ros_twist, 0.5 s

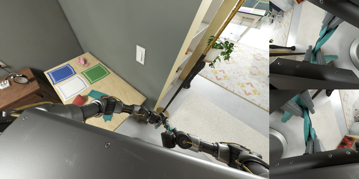R 323 -233 790, 46 -38 -81, 50 -64 58, 3. L 390 -181 790, 22 -67 -71, -64 45 -62, 16. Base. Head 15 55. Camera 120 19 1559, 55 15 -82, 26 -97 0

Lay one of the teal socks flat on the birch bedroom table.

right_twist: {linear: {x: 0.009, y: -0.022, z: 0.019}, angular: {x: 0.01, y: -0.01, z: -0.01}}
right_gripper: {position: 0.000}
left_twist: {linear: {x: -0.034, y: 0.113, z: 0.086}, angular: {x: 0.00, y: -0.01, z: 0.00}}
left_gripper: {position: 0.053}
cmd_vel: {linear: {x: 0.000, y: 0.000}, angular: {z: 0.000}}
head: {pan: 0.00, tilt: 0.00}
